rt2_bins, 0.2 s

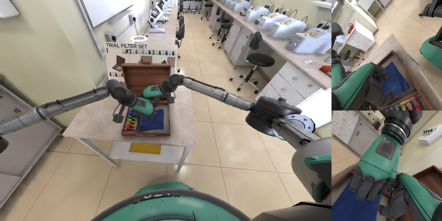R 527 28 95, 9 21 -97, 20 95 22, 48, tips 15 15 124, 21 78 125, 4 78 125, -13 78 121, -28 81 109. L 451 54 84, 19 17 -97, 4 98 18, 35, tips 15 -22 124, 21 -72 125, 4 -72 126, -13 -72 121, -27 -74 109. Base. Head -7 46. Camera 111 -10 546, 63 -9 -77, -13 -99 1

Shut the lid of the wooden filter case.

0 124 124 143 128 135 102 128 128 128 128 128 128 128 128 128 128 128 128 128 128 128 128 125 145 142 122 132 147 162 128 128 128 128 128 128 128 128 128 128 128 128 128 128 128 128 128 128 128 128
